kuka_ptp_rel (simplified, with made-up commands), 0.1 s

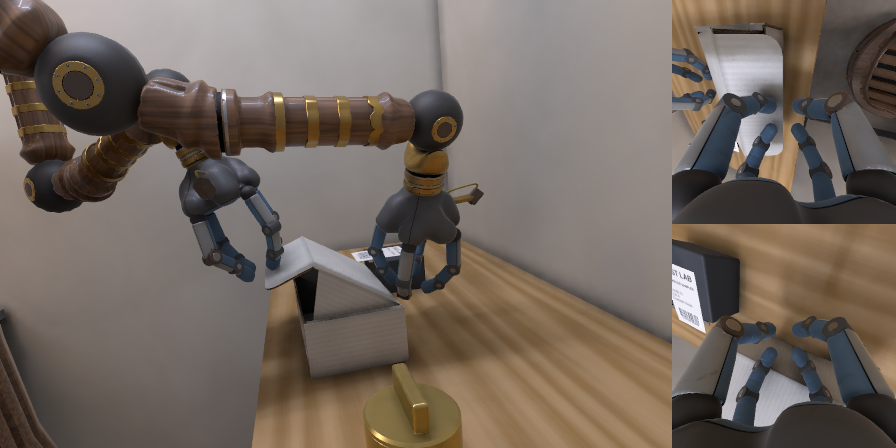R joints -17 36 15 50 13 -87 124, 758 -11 79, -7 37 -93, -50 -81 -29, 40, tips 0 -30 179, 30 0 179, 0 30 179, -29 0 179. L joints -23 -2 -15 114 -14 -96 83, 506 -22 151, 33 2 -94, -63 -74 -23, 39, tips 0 30 179, 29 1 178, -1 -29 178, -29 0 179. Torso joints 617. Base. Camera 575 -656 319, 10 98 -19, 99 -12 -11

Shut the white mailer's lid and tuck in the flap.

R: PTP_REL {A1 -0.08, A2 -0.29, A3 0.02, A4 0.46, A5 0.05, A6 -0.17, A7 0.06}
L: PTP_REL {A1 -0.17, A2 -1.00, A3 -0.10, A4 0.27, A5 -1.58, A6 2.57, A7 0.35}
L: GRIP(31.6)
